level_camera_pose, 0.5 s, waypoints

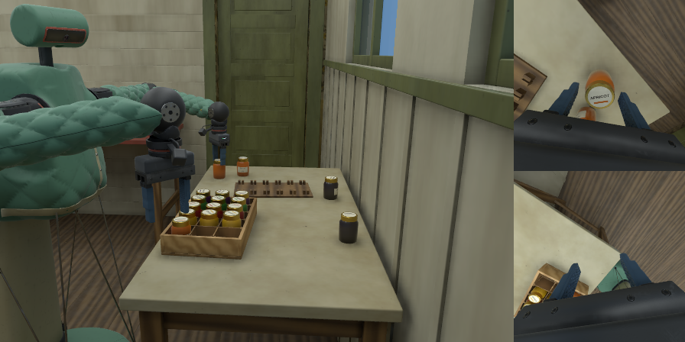R -181 315 854, 0 100 1, -74 0 -68, 70. L -161 449 1848, -1 100 0, -47 0 88, 70. Base. Camera 526, 0 26 97, 100 0 0
R455579464500600501426500432070 L460612712499600500453500588070 B500500500

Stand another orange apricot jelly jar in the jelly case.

L460612712499600500453500588036
